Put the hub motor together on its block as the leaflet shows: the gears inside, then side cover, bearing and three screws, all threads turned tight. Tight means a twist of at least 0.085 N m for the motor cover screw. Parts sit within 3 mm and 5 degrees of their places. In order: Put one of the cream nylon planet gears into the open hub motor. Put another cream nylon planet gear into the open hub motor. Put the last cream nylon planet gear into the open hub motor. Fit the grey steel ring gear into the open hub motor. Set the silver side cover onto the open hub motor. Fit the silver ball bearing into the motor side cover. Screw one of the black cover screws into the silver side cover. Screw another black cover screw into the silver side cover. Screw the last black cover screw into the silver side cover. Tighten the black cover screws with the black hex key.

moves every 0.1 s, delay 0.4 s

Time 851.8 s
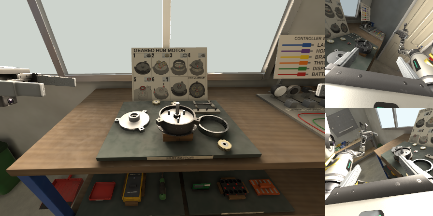C531 R560519287407519530533513593110e621570233 L450523311597515518522477405110e384572260

hold
R500498500 L500498500
R500492500e500492500 L500492500e500492500
R500484500e499484500 L500484500e500484499
R500478500e500478500 L500478500e500478500
R500475500e502474501 L500475500e499475502
R500475500e502475501 L500475500e499476502
R500478500e501478500 L500477500e499478501
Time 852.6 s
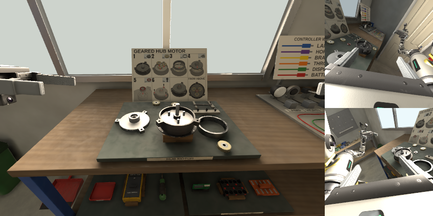C531 R560516287407519530533513593110e621567233 L450520311597515518522477405110e384569260

R500480500e500481500 L500480500e500480500
R500481500e500481500 L500481500e500481499
R500482500e499482500 L500482500e500482499
R500482500e499482500 L500482500e501482500
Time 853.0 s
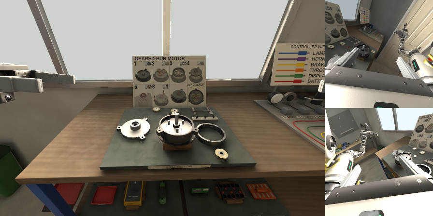C531 R564515288407519530533513594110e626565235 L453518313597515519522477405110e387568262

R500483500e499483499 L500483500e501483499
R500488500e497488499 L500488500e502487497
R500495500
hold
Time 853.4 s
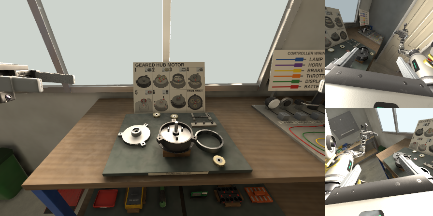C530 R556517286407519530533513593110e617569233 L445521311597515518521477405110e378572260

hold
hold
hold
B501500502
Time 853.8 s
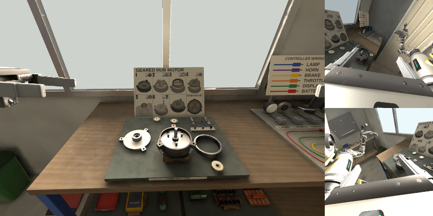C531 R557523286407519530533513593110e617573232 L446527311597515518521477405110e380576259

B507500513
B516500529
B523501541
B523501540
L499500500 B515501528
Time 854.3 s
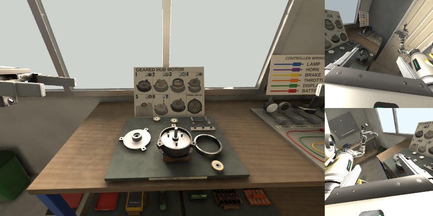C531 R557522287407519530533513594110e617573235 L446526311597515519522477405110e380575259

L500499498
hold
hold
hold
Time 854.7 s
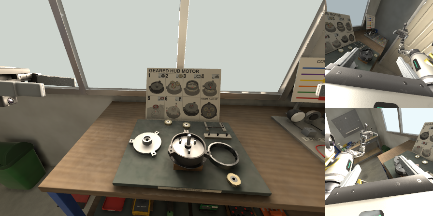C530 R559519291406519528530514594110e621570240 L448523313597515521524477406110e383573259

L500500501
hold
hold
hold
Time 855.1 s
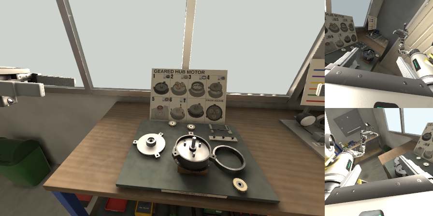C530 R561517286407519530533513593110e621568232 L450521310597515518522477405110e384571259

L503503503500499501460
L507508508500498502460
L512514515499496503460
L518520522498494505500
L523526528498492506500
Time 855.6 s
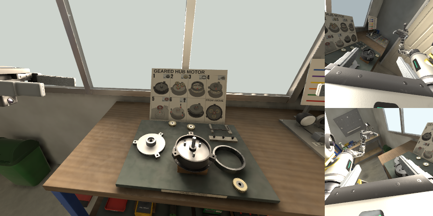C530 R561517286407519530533513593110e621568232 L451522311597516519523477405077e384570258

L526530532499491507500
L527531533499491507500
L527531533498490507500
L527532534498490507500e513502522
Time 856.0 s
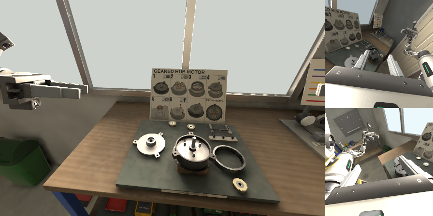C530 R561517286407519530533513593110e621568232 L460532322593524528534477409052e384569260

L527532534498490508500e518506525
L528531534498490508500
L528531533498490507500
L527531533499490507500
